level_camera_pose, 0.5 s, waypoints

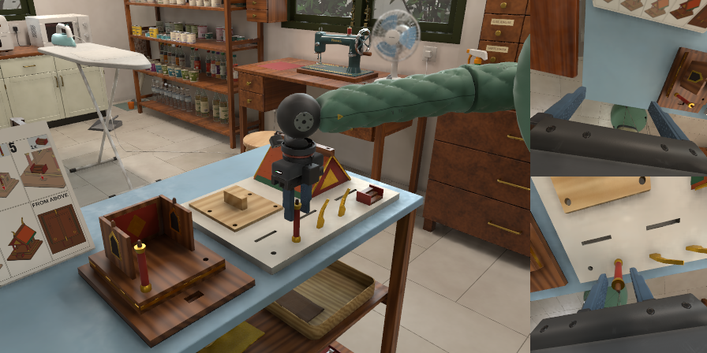R 64 456 842, 0 100 -1, 72 1 70, 40. L -448 270 494, 0 100 0, 74 0 67, 110. Camera 548, 0 41 91, 100 1 0
R516614461500600499572501570040 L388568374500600500574500567110

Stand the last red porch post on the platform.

R516614461500600499572501570000
